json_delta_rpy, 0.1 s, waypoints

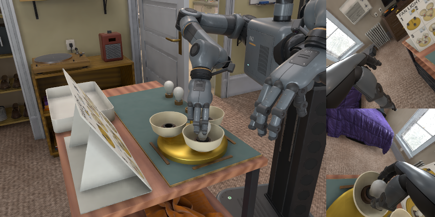R 424 285 123, 0 0 -100, 38 92 0, 52, tips 17 12 124, 27 81 125, 6 81 125, -13 40 66. L 352 571 277, 0 0 -100, -94 -35 1, 96, tips 17 13 122, 29 -106 123, 6 -107 125, -18 -107 121. Camera 630 1012 518, -11 -90 -41, -99 13 -3

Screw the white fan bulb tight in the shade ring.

{"right": {"position": {"x": 1.0, "y": 1.1, "z": 1.7}, "rotation": {"roll": 0.3, "pitch": 0.0, "yaw": 38.3}, "thumb": {"thumb_x": -0.1, "thumb_y": 0.1, "thumb_z": 0.0}, "index": {"index_x": -0.4, "index_y": 0.6, "index_z": 0.0}, "middle": {"middle_x": 0.0, "middle_y": -0.3, "middle_z": 0.0}, "ring": {"ring_x": -0.2, "ring_y": 0.0, "ring_z": 0.2}}, "left": {"position": {"x": -0.5, "y": 0.1, "z": 0.5}, "rotation": {"roll": 0.2, "pitch": 0.1, "yaw": 0.0}}}
